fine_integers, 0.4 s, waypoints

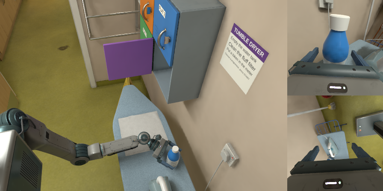R 445 -385 1276, 26 19 -95, -96 19 -22, 110. L 770 112 968, 71 -66 -25, -68 -74 0, 110. Camera 458 -333 2043, 18 65 -74, 97 -25 1
44535,-38522,127623,-18126,21585,-321,11000,77045,11222,96793,20377,-7927,15688,11000

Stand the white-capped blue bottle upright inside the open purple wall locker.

44477,-38482,127650,-18129,21579,-343,11000,77400,10851,96568,20417,-7933,15682,5906
